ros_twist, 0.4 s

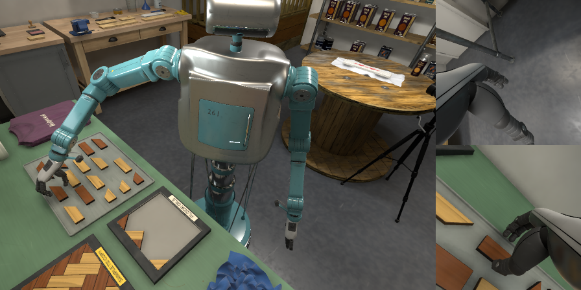R 361 -628 851, 0 1 -100, 88 -48 0, 48, tips 15 15 124, 24 78 125, 6 79 126. L 152 391 576, -34 24 -91, -94 -1 34, 96, tips 15 12 123, 21 -106 124, 4 -106 125. Base. Camera 835 100 1680, -74 -12 -66, -22 97 7

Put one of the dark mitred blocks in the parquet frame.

right_twist: {linear: {x: -0.004, y: -0.015, z: -0.012}, angular: {x: 0.00, y: 0.00, z: -0.02}}
right_gripper: {position: 0.048}
right_thumb: {thumb_x: 0.000, thumb_y: 0.000, thumb_z: 0.000}
right_index: {index_x: 0.000, index_y: 0.000, index_z: 0.000}
right_middle: {middle_x: 0.000, middle_y: 0.000, middle_z: 0.000}
left_twist: {linear: {x: 0.000, y: 0.000, z: 0.000}, angular: {x: 0.00, y: 0.00, z: 0.00}}
left_gripper: {position: 0.096}
left_thumb: {thumb_x: 0.000, thumb_y: 0.000, thumb_z: 0.000}
left_index: {index_x: 0.000, index_y: 0.000, index_z: 0.000}
left_middle: {middle_x: 0.000, middle_y: 0.000, middle_z: 0.000}
cmd_vel: {linear: {x: 0.000, y: 0.000}, angular: {z: 0.000}}
